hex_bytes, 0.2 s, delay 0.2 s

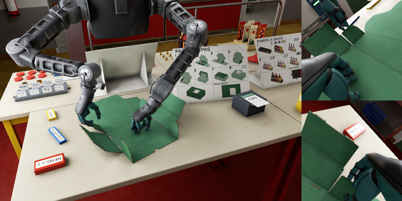R -270 599 842, 30 93 21, -75 37 -55, 24, tips 15 25 124, 24 69 125, 6 59 122, -10 41 66. L -58 658 845, 3 100 0, 93 -2 36, 23, tips 15 -27 123, 24 -65 123, 6 -66 124, -10 -42 60. Base. Camera 1474, -1 51 86, 100 3 0

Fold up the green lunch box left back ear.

80689C8537CE7F97F7B6F800800800800800800800800800800800800800800800800800800C33800800800800800800800800800800800800800800800
